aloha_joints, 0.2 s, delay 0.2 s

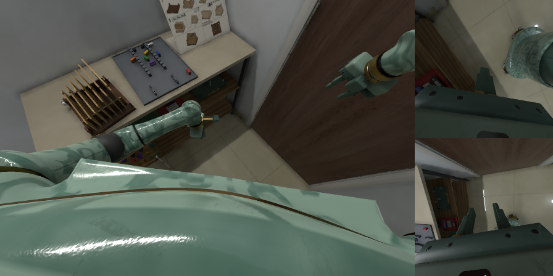R joints 77 68 -77 105 -134 86 -127, 506 -373 1037, 34 0 -94, -60 -77 -22, 40. L joints 32 19 -59 82 62 -86 -17, 414 74 756, 7 -18 -98, -100 1 -7, 0. Torso joints 400. Base. Head 8 66. Camera 105 8 1413, 40 6 -91, 14 -99 0
[0.563, 0.323, -1.024, 1.425, 1.087, -1.506, -0.296, 0.00, 1.337, 1.190, -1.338, 1.835, -2.346, 1.503, -2.217, 0.36, 0.400, 0.000, 0.000, 0.000, 0.140, 1.150]

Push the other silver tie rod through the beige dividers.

[0.338, 0.425, -0.891, 1.098, 0.713, -1.097, -0.910, 0.00, 1.338, 1.190, -1.338, 1.835, -2.346, 1.504, -2.218, 0.36, 0.399, 0.000, 0.000, 0.000, 0.139, 1.150]
